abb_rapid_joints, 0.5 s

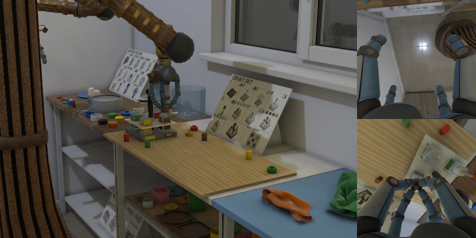R joints 33 53 -99 103 52 -90 1, 550 -8 158, 0 0 -100, 30 95 0, 24, tips 0 -22 179, 22 0 179, 0 22 179, -22 0 179. L joints 20 68 101 131 -66 -96 -20, 111 655 309, 0 0 -100, 66 -75 0, 195, tips 0 110 179, 110 0 179, 0 -110 179, -110 0 179. Torso joints 560. Base. Camera -548 -2062 698, 48 84 -25, 87 -49 0
T_ROB_R: MoveAbsJ [32.7,53.1,-99.5,103.4,52.1,-90.5,1.0], vmax, fine, tool0;
T_ROB_R: g_MoveTo 23.6;
T_ROB_R: Set_thumb [0.0,-21.6,179.2];
T_ROB_R: Set_index [21.7,-0.3,179.0];
T_ROB_R: Set_middle [0.0,21.6,178.8];
T_ROB_R: Set_ring [-21.6,-0.1,179.0];
T_ROB_L: MoveAbsJ [20.5,68.0,100.6,130.5,-66.2,-96.5,-20.5], vmax, fine, tool0;
T_ROB_L: g_MoveTo 195.4;
T_ROB_L: Set_thumb [0.0,109.7,178.9];
T_ROB_L: Set_index [109.7,0.0,178.9];
T_ROB_L: Set_middle [0.0,-109.8,178.8];
T_ROB_L: Set_ring [-109.8,0.0,178.8];
Set_torso [559.6];
Set_base [0.0,0.0,0.0];

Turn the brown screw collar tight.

T_ROB_R: MoveAbsJ [31.0,59.8,-104.4,103.9,56.7,-85.0,-27.5], vmax, fine, tool0;
T_ROB_R: g_MoveTo 24.0;
T_ROB_R: Set_thumb [0.0,-21.6,178.2];
T_ROB_R: Set_index [22.2,-0.3,179.4];
T_ROB_R: Set_middle [0.0,22.3,179.4];
T_ROB_R: Set_ring [-21.7,-0.3,179.1];
T_ROB_L: MoveAbsJ [20.6,67.9,100.6,130.5,-66.1,-96.5,-20.5], vmax, fine, tool0;
Set_base [0.0,0.1,0.0];
